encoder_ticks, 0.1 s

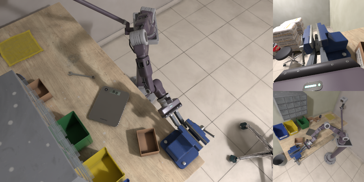R joints 15 62 22 84 117 25 23, 729 141 67, 72 51 -47, 58 -81 0, 15. Camera 1073 -124 1092, -48 4 -87, 5 100 2
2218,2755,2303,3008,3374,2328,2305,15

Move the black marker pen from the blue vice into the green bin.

2252,2717,2269,3119,3422,2404,2236,9
